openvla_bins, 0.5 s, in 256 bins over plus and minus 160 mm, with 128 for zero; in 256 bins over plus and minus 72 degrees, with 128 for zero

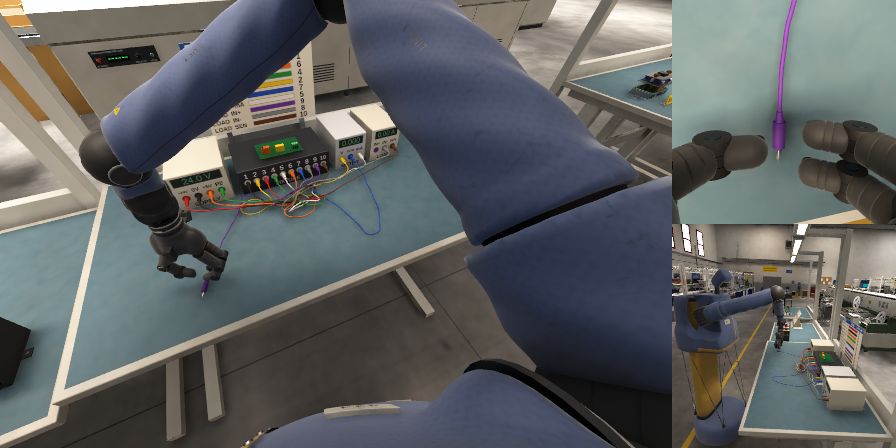R -348 131 673, 2 70 71, 100 -6 4, 22, tips 0 -23 158, 15 22 160, -15 22 160. Base. Head -15 48. Camera 639, 0 -67 -75

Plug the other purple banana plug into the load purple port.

128 138 138 128 127 126 36 128 128 128 128 128 128 128 128 128 128 128 128 128 128
